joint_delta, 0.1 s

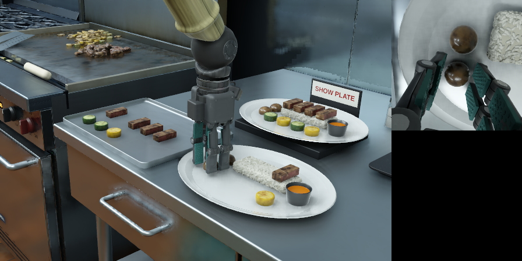R joints 110 24 11 76 -30 -37 13, 850 -409 30, 0 0 -100, -13 -99 0, 39. Torso joints 846. Camera 242 -1113 458, 58 72 -37, 78 -62 2

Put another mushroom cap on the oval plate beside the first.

R523499500519493494484507
